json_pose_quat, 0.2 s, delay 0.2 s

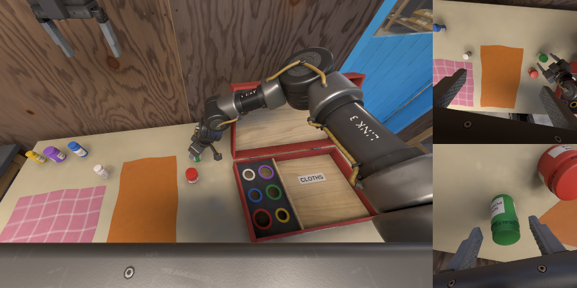R 519 84 78, 22 30 -93, -81 58 0, 70. L 551 312 485, 0 0 -100, 0 -100 0, 110. Base. Head 0 54. Camera 123 0 675, 59 0 -81, 0 -100 0
{"right": {"position": [0.519, 0.084, 0.078], "rotation": [0.168, -0.448, 0.874, 0.087], "gripper": 0.070}, "left": {"position": [0.551, 0.312, 0.485], "rotation": [0.000, 1.000, 0.000, -0.001], "gripper": 0.110}, "base": [0.000, 0.000, 0.000], "head": [-0.001, 0.943]}

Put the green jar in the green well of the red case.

{"right": {"position": [0.520, 0.083, 0.077], "gripper": 0.030}}
